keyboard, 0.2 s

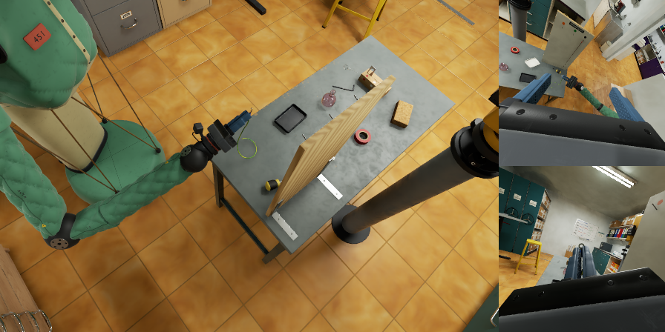R 47 777 503, 75 -34 56, 35 -52 -78, 5. L -42 308 794, 28 51 -81, -77 -38 -51, 110. Camera 1022, 7 92 40, 100 -7 0

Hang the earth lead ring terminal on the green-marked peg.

R> d10 r26 s5 i3 e6 l5 x5 L> w1
